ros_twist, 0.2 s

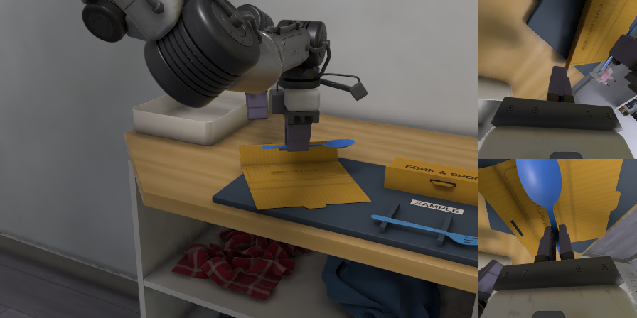R 482 -115 82, 0 0 -100, -21 -98 0, 10. L 461 33 94, -7 -42 -91, -15 -89 42, 0. Base. Camera 112 -954 421, 28 88 -38, 95 -30 0

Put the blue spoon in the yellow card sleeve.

right_twist: {linear: {x: -0.048, y: 0.079, z: -0.124}, angular: {x: 0.04, y: 0.01, z: 0.20}}
right_gripper: {position: 0.009}
left_twist: {linear: {x: 0.000, y: 0.000, z: 0.000}, angular: {x: 0.00, y: 0.00, z: 0.00}}
left_gripper: {position: 0.000}
cmd_vel: {linear: {x: 0.000, y: 0.000}, angular: {z: 0.00}}
